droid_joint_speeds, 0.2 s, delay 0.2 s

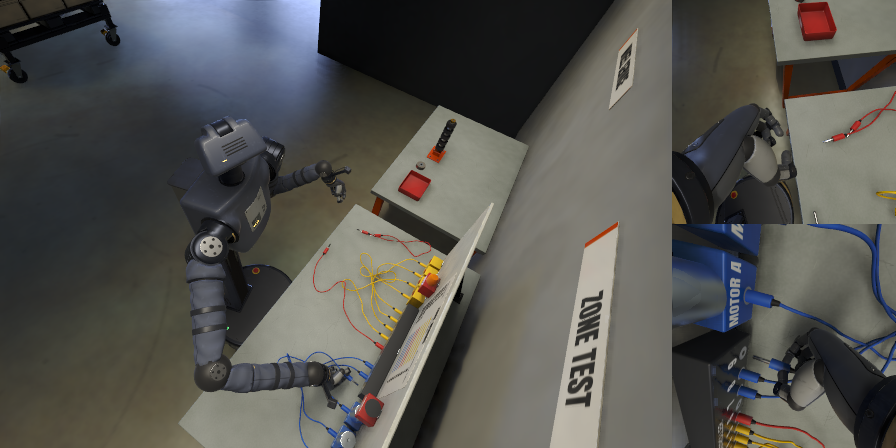R joints 61 61 -92 83 81 -31 154, 601 -336 51, 68 62 -40, -16 -41 -90, 3, tips 18 33 106, 18 58 108, 6 45 63, -10 43 56, -22 41 51. L joints -14 13 28 138 16 -103 86, 364 374 138, 44 -42 -79, -9 -90 43, 14, tips 17 -27 107, 17 -67 108, 6 -44 74, -10 -40 66, -21 -39 59. Torso joints 813. Base. Camera 482 -579 1311, -8 57 -82, 95 29 11

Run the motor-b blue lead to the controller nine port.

[-0.01, -0.07, 0.11, -0.27, 0.46, -0.11, -0.65, 1.00, 0.000, 0.000, 0.000, 0.000, 0.000, 0.000, 0.000, 0.000, 0.000, 0.000, 0.000, 0.000, 0.000, 0.000, 0.000, 0.00, 0.00, 0.00, 0.00, 0.00, 0.00, 0.00, 0.86, 0.000, 0.000, 0.000, 0.000, 0.000, 0.000, 0.000, 0.000, 0.000, 0.000, 0.000, 0.000, 0.000, 0.000, 0.000, 0.000, 0.000, 0.000, 0.00]
